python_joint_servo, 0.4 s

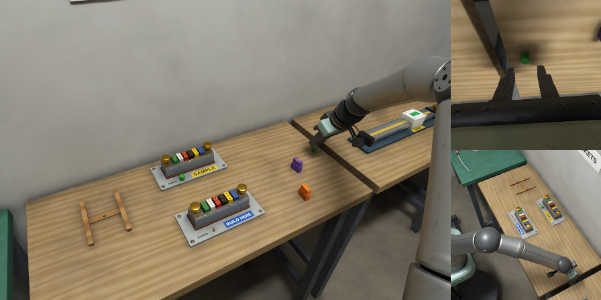R joints 48 43 14 88 13 30 -49, 595 -360 49, 44 0 -90, 0 100 0, 35. Torso joints 495. Camera 83 303 632, 66 -40 -64, -49 -87 3
arm.servo_j([0.836, 0.747, 0.247, 1.539, 0.230, 0.524, -0.862])
arm.gripper.move(0.035)
torso.move(0.495)

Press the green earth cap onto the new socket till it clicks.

arm.servo_j([0.829, 0.767, 0.245, 1.534, 0.229, 0.508, -0.860])
